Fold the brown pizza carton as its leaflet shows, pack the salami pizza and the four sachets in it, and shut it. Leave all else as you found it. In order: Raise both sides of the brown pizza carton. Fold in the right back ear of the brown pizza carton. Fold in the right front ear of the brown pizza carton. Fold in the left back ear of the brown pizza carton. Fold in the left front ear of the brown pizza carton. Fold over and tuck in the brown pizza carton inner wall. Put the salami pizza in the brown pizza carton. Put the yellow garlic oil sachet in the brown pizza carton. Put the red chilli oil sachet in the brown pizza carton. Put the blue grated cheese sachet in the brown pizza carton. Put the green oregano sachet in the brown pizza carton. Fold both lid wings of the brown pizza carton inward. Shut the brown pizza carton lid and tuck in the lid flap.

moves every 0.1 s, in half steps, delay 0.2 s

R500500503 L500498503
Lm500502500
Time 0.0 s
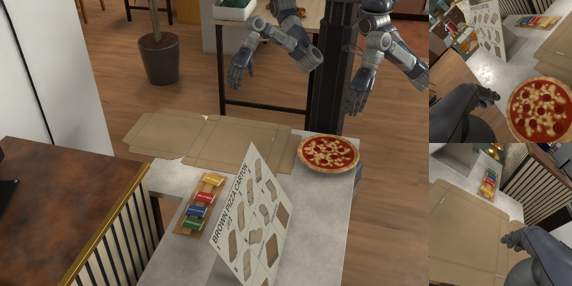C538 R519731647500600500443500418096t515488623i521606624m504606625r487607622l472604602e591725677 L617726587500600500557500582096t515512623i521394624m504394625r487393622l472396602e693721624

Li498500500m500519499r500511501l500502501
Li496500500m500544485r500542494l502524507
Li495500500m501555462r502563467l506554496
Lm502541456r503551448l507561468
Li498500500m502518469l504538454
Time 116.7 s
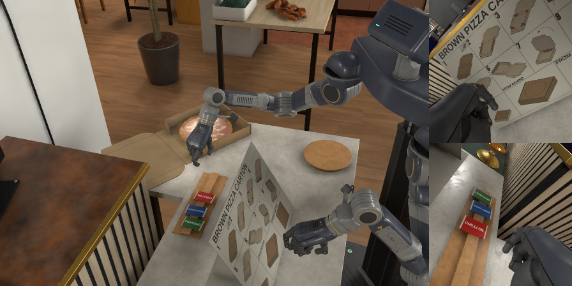C538 R476757545500600500449500414037t515511614i515583614m506544574r490541565l478540559e551731597 L548745437490599497598510484038t515490613i515417614m506456574r490460566l479461559e627755422

R503536421499482501500e475506463
R503556462499492501500
R504542490
hold
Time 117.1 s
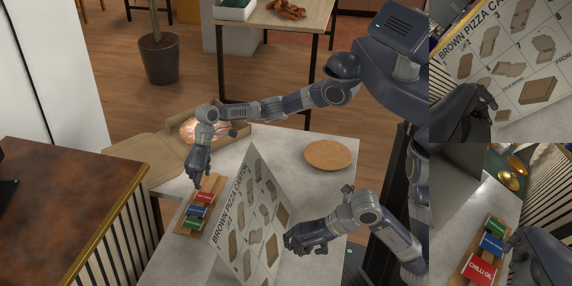C538 R476763524501600501464501407037t515511614i515583614m506544574r490541565l478540559e545732589 L548745436490599497598510484038t515490613i515417614m506456574r490460566l479461559e628754422

R501500501499500501500
hold
R501498501
hold
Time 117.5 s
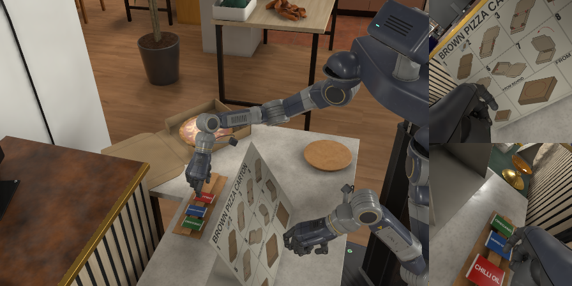C538 R476767523500600500465500406037t515511614i515583614m506544574r490541565l478540559e546733588 L548744437490599497598510484038t515490613i515417614m506456574r490460566l479461559e628755423

hold
R501498501
L503498500
R501498501
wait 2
R501516501500502500500
R499532501
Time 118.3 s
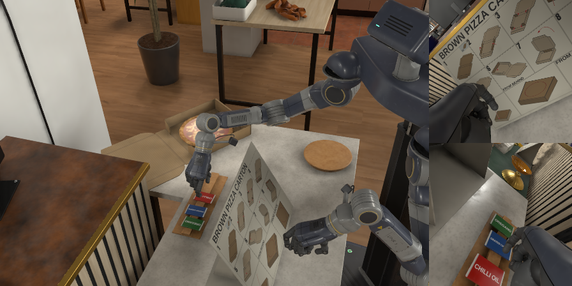C538 R476767523500600500465500406037t515511614i515583614m506544574r490541565l478540559e546733589 L549744437490599497598510484038t515490613i515417614m506456574r490460566l479461559e628754422

R500536500500502500500
R500532500
R501528501
R503524500
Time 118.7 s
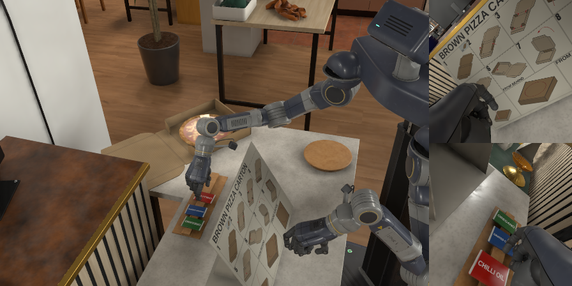C538 R476773523500600500464500407037t515511614i515583614m506544574r490541565l478540559e548736587 L548744437490599497598510484038t515490613i515417614m506456574r490460566l479461559e628754422

R503514500
hold
hold
hold
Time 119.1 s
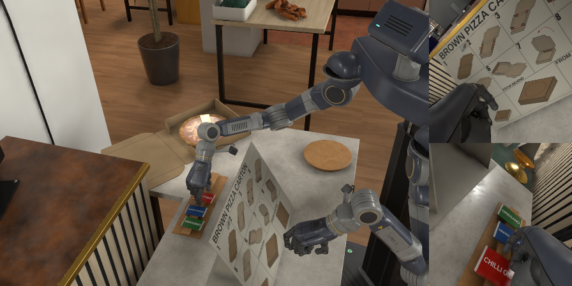C538 R476777524500600500464500407037t515511613i515583614m506544574r490541565l478540559e548737587 L549744437490599497598510484038t515490613i515417614m506456574r490460566l479461559e628754422

R503512500t501507493i501492493
R503516500500500500500t501512493i501488493
R503514500t501511495i501489495
Rt500503498i500498498
Rt500504499i500497499m500500498r500500498l501500498
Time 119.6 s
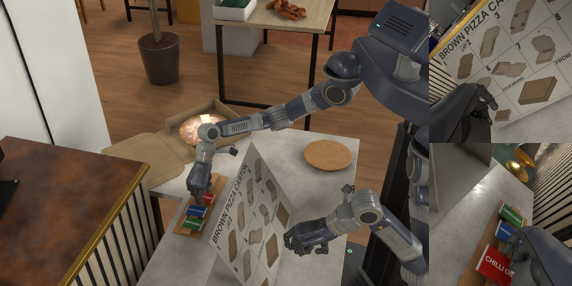C538 R476778524500600500464500407025t516519607i516574608m506544574r490541565l478540559e549738586 L549744437490599497598510484038t515490613i515417614m506456574r490460566l479461559e627754422

Rm500500497r500500497
R503494500m500500497l501500497
R501482499t501504499m500500497r500500497
R500456500e488482510
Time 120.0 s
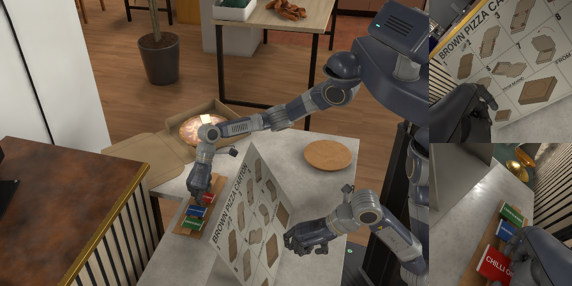C538 R476778524500600500464500407025t516519607i516574607m506544571r490541563l479540557e549738586 L549744437490599497598510484038t515490613i515417614m506456574r490460566l479461559e628754422

R503440500t501504499i501495499m500500497r500501497l500501498e482476513
R501456501
Rt500506499i501494498m500500497r500501497l500500498
Ri501493498m500500497l500501498
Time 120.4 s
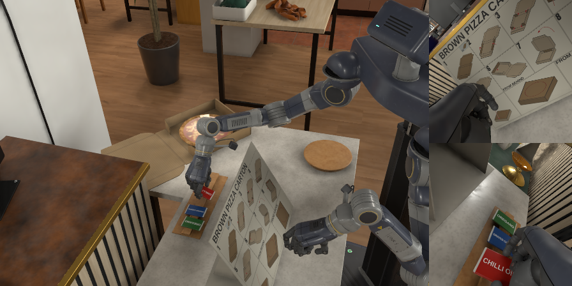C538 R476769524500600500464500407024t517519606i517574608m506544568r490541560l479540555e547734588 L549744437490599497598510484038t515490613i515417614m506456574r490460566l479461559e627755422

hold
Rm500501497r500501498l500501498
R503498500
R503478506500502500500
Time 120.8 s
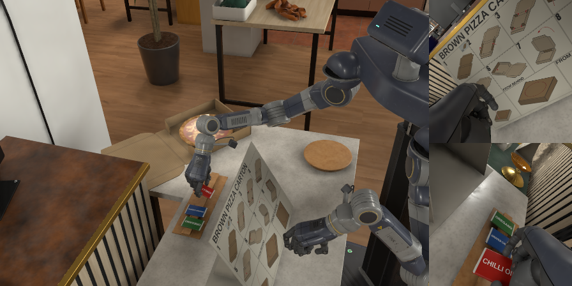C538 R476769524500600500464500407024t516519607i517574608m506544565r490542558l478541552e546734588 L548744437490599497598510484038t515490613i515417614m506456574r490460566l479461559e627754422

R505444518500506500500
R509436549500512500500
R514462590500522500500
R518486618500530500500e562512548
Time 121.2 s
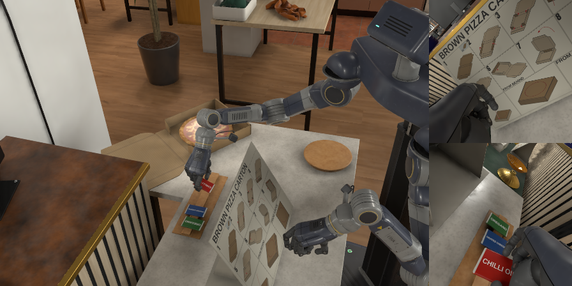C538 R477760529500600500459500409025t516519607i517574608m506545563r490542557l478541552e547732592 L548744437490599497598510484038t515490613i515417614m506456574r490460566l479461559e627755422

R519498628500534500500e568514545
R520498631501534499500e566512538
R520498631501534499500e560510529
R518496630500534500500e557508524
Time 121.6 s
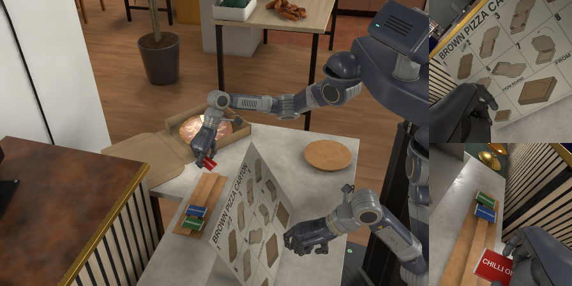C538 R480759556500600500438500421025t516519607i517574608m506545563r490542557l478541552e562735601 L549744437490599497598510484038t515490613i515417614m506456574r490460566l479461559e627755422

R519498628500534500500e552504521
R521498630501532499500
R520498631501532499500
R518496630500534500500
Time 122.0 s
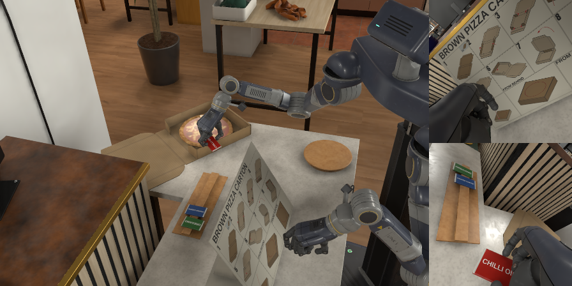C538 R484758585500600500420500440025t516519607i517573608m506545563r490542557l478541552e574737606 L549744437490599497598510484038t515490613i515417614m506456574r490460566l479461559e627754422

R519496628501534501500e529488519 L501502499
R519498628503534500500e525484520
R519498625501532499500e518482519
R517512607500528500500e510488512
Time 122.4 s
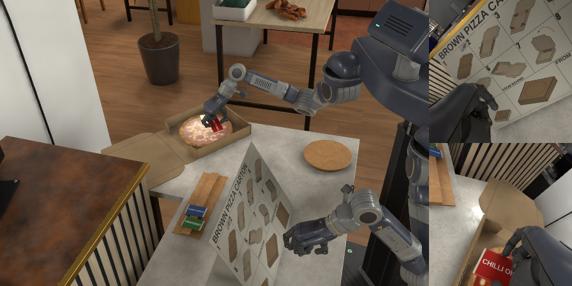C538 R488758613500600500407500462025t516519607i517573608m506545563r490542557l478541552e580735610 L548745437490599497598510484038t515490613i515417614m506456574r490460566l479461559e628755423

R512530580501520501500
R508552546503512500500
R505566518
R501566501
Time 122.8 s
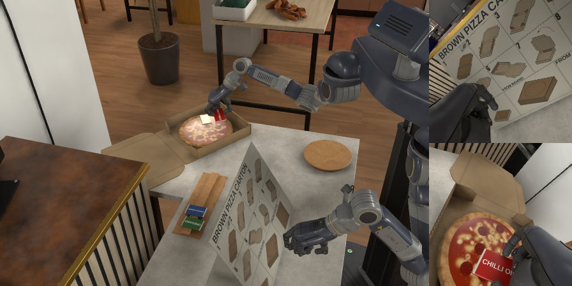C538 R490765632500600500403500477024t516519607i517573608m506545563r490542557l478541552e582734610 L548745437490599497598510484038t515490613i515417614m506456574r490460566l479461559e628755423

R501554496
R503534497 L503498500
hold
R501500499
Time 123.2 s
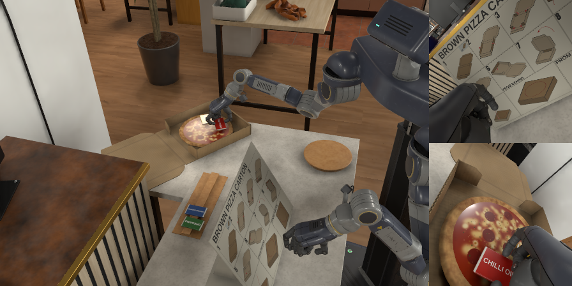C538 R490777632501600500403501478025t516519607i517573608m506545563r490542557l478541552e583738607 L548745437490599497598509484038t515490613i515417614m506456574r490460566l479461559e628755423

hold
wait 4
R503498497
hold
R501498499
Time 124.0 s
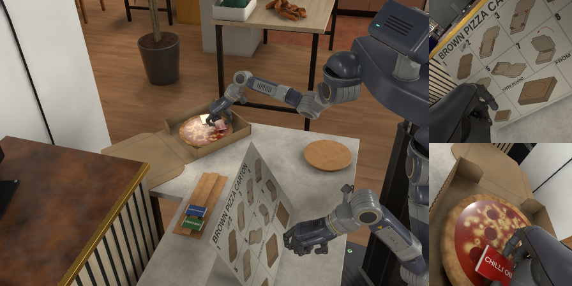C538 R490777632500600500403501478025t516519607i517573608m506545563r490542557l478541552e583738607 L548745437490599497598510484038t515490613i515417614m506456574r490460566l479461559e627755422

hold
Rt500505499i501495499r500501499
R501494499t500502500i500498500r500500499
R501490499t500499500i500501500r500499500
R503490500t500498500i500502500r500500501
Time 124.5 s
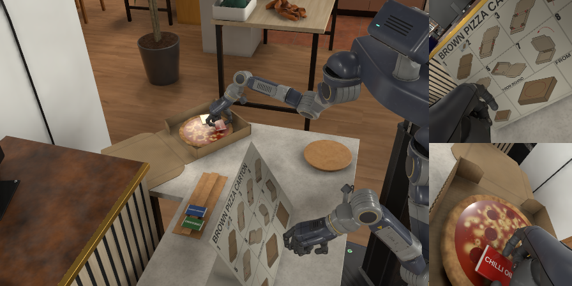C538 R490777632500600500403501478025t516519607i517574608m506545563r490543556l478541552e583738607 L548745437490599497598510484038t515490613i515417614m506456574r490460566l479461559e627755422

R503484500t498496500i499504499
R501456499t499492505i499509506m500499504r500499502l500499502e502484516
R501430496t499494505i498507507m500500506r500497504l500499503e501476523
R501424484500498500500i499505505m500500506r500498507e496478519
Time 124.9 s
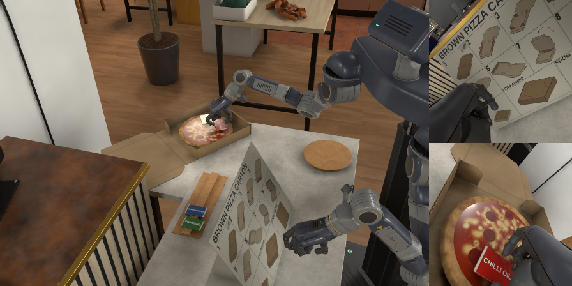C538 R490774632500600500403500478029t515516607i516576608m506545563r490543557l478541552e583737608 L548745437490599497598510484038t515490613i515417614m506456574r490460566l479461559e627755422

R498434468499492501500t500498502m500500506l501498503e493482513
R491456437500484500500m500499505l501498503
R486474410500478500500r500500502l501499503
R481488389499474499500m500500502r500500502
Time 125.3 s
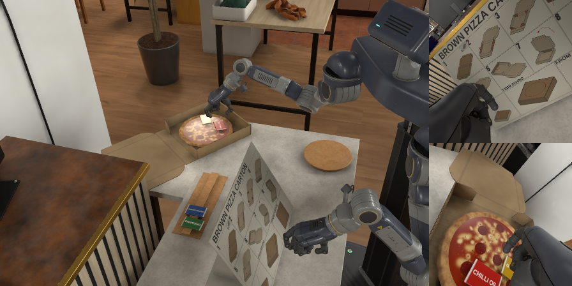C538 R490759627500600500404500474038t515511613i515583614m506544571r490540564l478539555e582733611 L548744437490599497598510484038t515490613i515417614m506456574r490460566l479461559e628754423

R481496377500472500500l500500502
R482500373500470500500e474508487
R481500375500470500500e469502490
R479498376499470501500l500500501e461500486 L503498500
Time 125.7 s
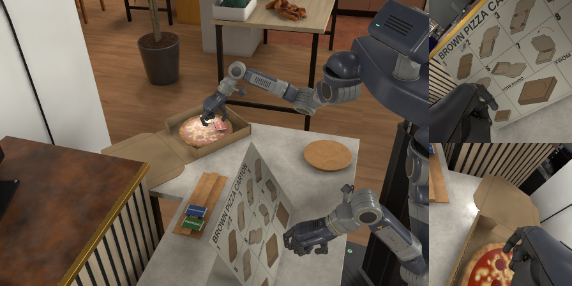C538 R485757602500600501411500455038t515510613i515583614m506544574r490540566l479539558e577736608 L548745437490599497598509484038t515490613i515417614m506456574r490460566l479461559e627755422

R481498375497468500500
R481498375499470499500
R481498375500470500500
R481498375499470501500
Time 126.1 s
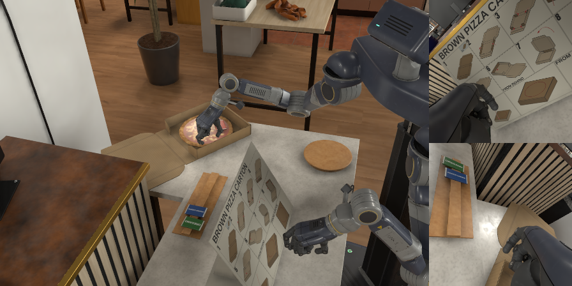C538 R480757575501600500424501435038t515510613i515583614m506544574r490540566l479539559e567735604 L548744437490599497598510484038t515490613i515417614m506456574r490460566l479461559e627754422

R481500375499470501500e438484472
R481500375499470501500e434480468
R482498376499470501500e432480458
R482498376499470501500e431478448
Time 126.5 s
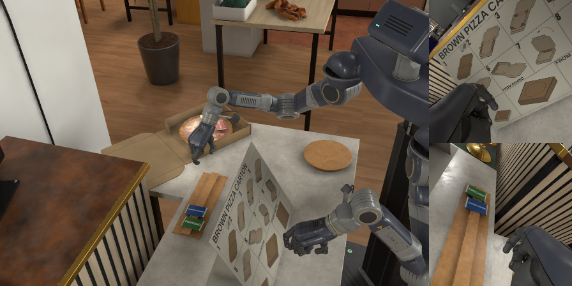C538 R476758547501600500441501420038t515510613i515583614m506544574r490540566l478539559e553732597 L548744437490599497598510484038t515490613i515417614m506456574r490460566l479461559e627754422

R481498377500470500500e430474440
R482502382500472500500e436474434
R484512394499476501500e448480435
R491536431499484501500e474498451
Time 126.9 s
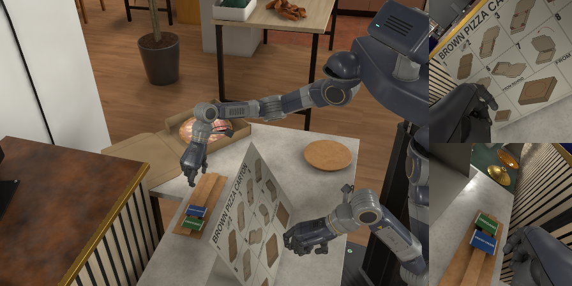C538 R471758520501600501461501408038t515510613i515583614m506544574r490540566l478539559e538727585 L548744437490599497598510484038t515490613i515417614m506456574r490460566l479461559e627754422

R496554469499492501500e498514473
R501540493
R503514500
hold
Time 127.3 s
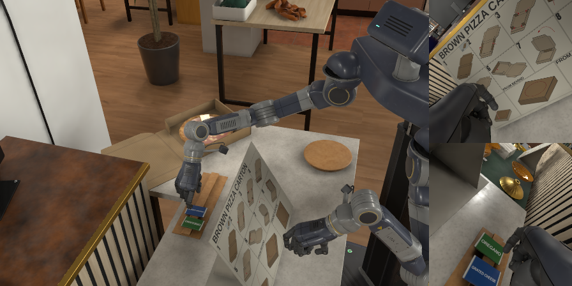C538 R469766507501600500471501404038t515510613i515583614m506544574r490540566l478539559e535727578 L548745437490599497598510484038t515490613i515417614m506456574r490460566l479461559e627755422

hold
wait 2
R500500503
hold
R501498501
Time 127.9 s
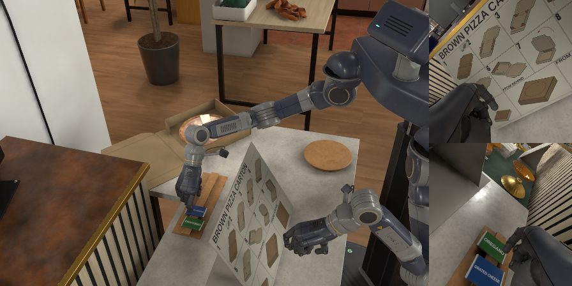C538 R469767507500600500470500405038t515510613i515583614m506544574r490540566l478539559e535728578 L548744437490599497598510484038t515490613i515417614m506456574r490460566l479461559e627755422

hold
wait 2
R503514506
R505530510501500501500
R506536508
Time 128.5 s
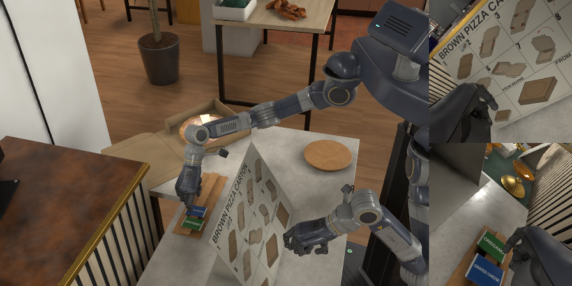C538 R469767507500600500470500405038t515510613i515583614m506544574r490540566l478539559e536728578 L548744437490599497598510484038t515490613i515417614m506456574r490460566l479461559e627755422

R504532507
R503528506
R503524503
R503514500
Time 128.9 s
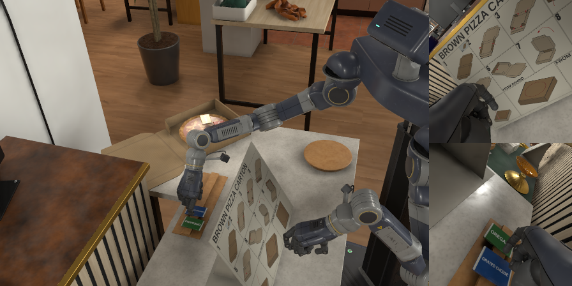C538 R470775509500600501470501405038t515510613i515583614m506544574r490540566l478539559e538731578 L548744437490599497598510484038t515490613i515417614m506456574r490460566l479461559e627755422

Rt500501500
hold
R501504499500500500500t500501501
R501506499t501504496i501495494
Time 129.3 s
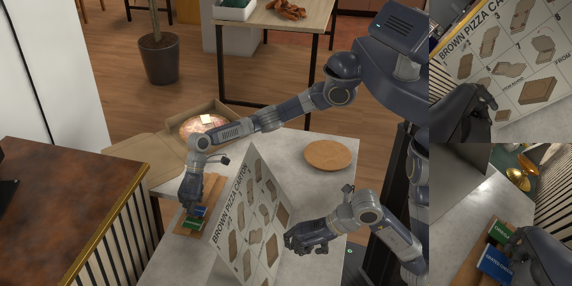C538 R470777509500600500470500405038t515511613i515583614m506544574r490540566l478539559e538732577 L549744437490599497598510484038t515490613i515417614m506456574r490460566l479461559e627754422

R503510500t502512494i502488494
R503514500t502512494i502489495
R503510500t500501500i499500500
Rt500502499i500498499m500500498r500500498l500501498
R503504500m500500497r500500497l501501497
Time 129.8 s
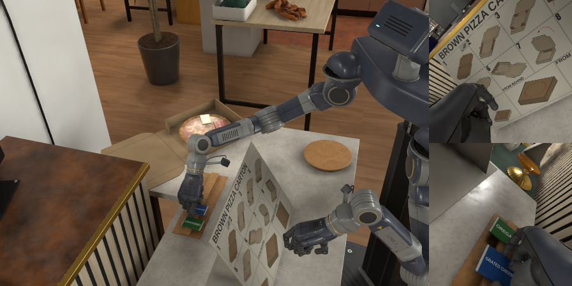C538 R469778509500600500470500405025t516519607i517574608m506544574r490540566l478539559e539733577 L548744437490599497598510484038t515490613i515417614m506456574r490460566l479461559e627754422

Rt501504498i501495498m500500497
R501496501m500500497r500500497l501500498
R501482501t500504499m500500497r500500497l500501498
R503456500m500500497
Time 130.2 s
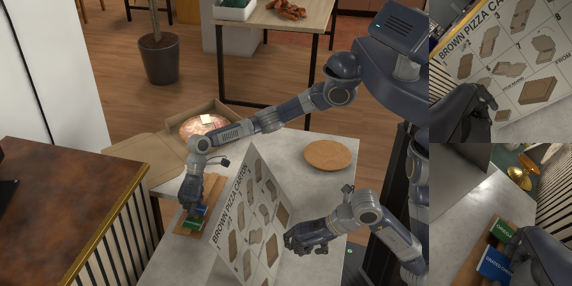C538 R470778509500600500470500405025t517519607i517574607m506544571r490540563l479540556e539733577 L548745437490599497598510484038t515490613i515417614m506456574r490460566l479461559e627755422

R503440500e486476512
R501456501t500505499i501494499m500500497r500501498l500501498
hold
Rt500506498m500500497r500501497l500501498
